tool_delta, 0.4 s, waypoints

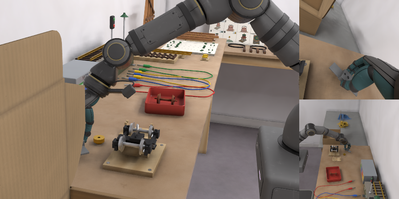R -148 369 738, 0 100 0, -86 0 -51, 20, tips 12 24 104, 17 57 105, 4 58 105. Base. Camera 404, 2 34 94, 100 -5 0

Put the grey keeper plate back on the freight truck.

R546439437501500557485t503522492i500485495m500493497 B500500500
